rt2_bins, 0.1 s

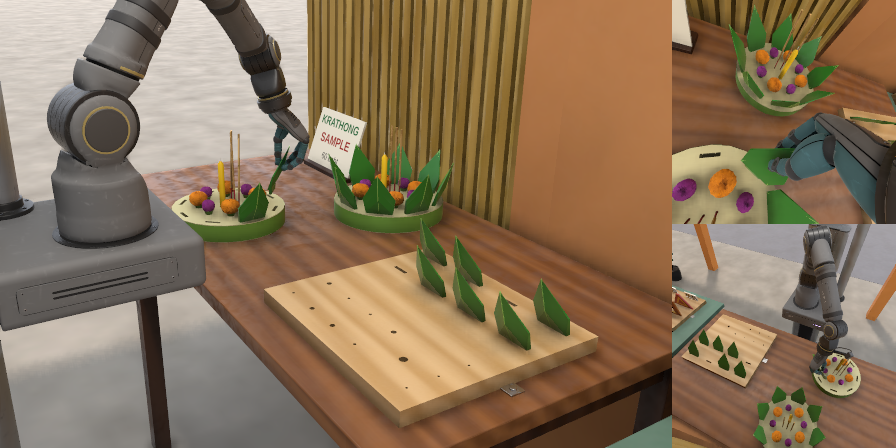R 453 203 111, -21 32 -92, 74 -57 -37, 2, tips 13 31 105, 18 46 106, 4 46 106. Base. Camera -148 -1013 507, 48 80 -36, 86 -51 0

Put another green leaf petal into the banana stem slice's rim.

0 128 127 122 127 123 128 255 128 128 128 128 128 128 128 128 128 128 128 128
